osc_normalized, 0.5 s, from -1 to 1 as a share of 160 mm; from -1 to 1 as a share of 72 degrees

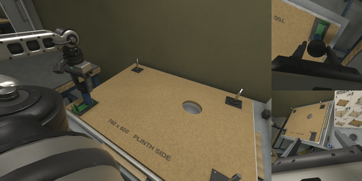R 297 -258 1137, 52 62 -58, 63 -74 -22, 110. L 204 552 906, 0 0 -100, -39 92 0, 63. Base. Head 50 38. Camera 95 66 1232, 51 60 -62, 77 -64 0

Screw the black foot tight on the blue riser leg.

[0.000, 0.000, 0.000, 0.000, 0.000, 0.000, -1.00, 0.005, -0.012, -0.015, -0.007, -0.003, 0.767, -0.14, 0.000, 0.000, 0.000, 0.000, 0.000]
